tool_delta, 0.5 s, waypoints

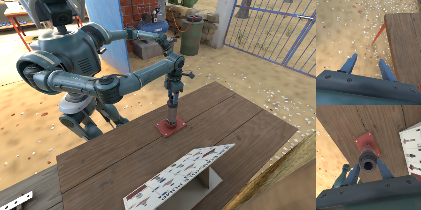R 75 496 577, 0 100 -1, 36 -1 -93, 52. L 125 530 1073, 49 86 11, 23 -1 -97, 64. Base. Camera 725, 0 69 73, 100 1 0

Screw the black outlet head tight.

R501502500500500378500 B500500500
